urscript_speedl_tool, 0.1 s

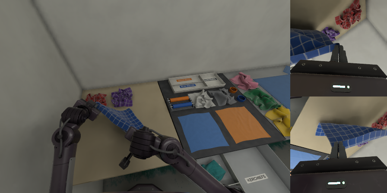R -30 533 222, -11 88 45, -84 -33 43, 2. L -278 536 403, -4 66 75, -81 -47 37, 2. Base. Head 0 49. Camera 1565, 0 75 66, 100 0 0

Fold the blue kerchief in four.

speedl(in_tool([0.030, 0.097, -0.105, -0.23, -0.22, -0.13]), a=5) # right
rq_move(248) # right
speedl(in_tool([0.008, 0.114, -0.104, -0.26, -0.28, -0.04]), a=5) # left
rq_move(247) # left
set_base([0.000, 0.000, 0.00])
set_head([0.00, 0.00])
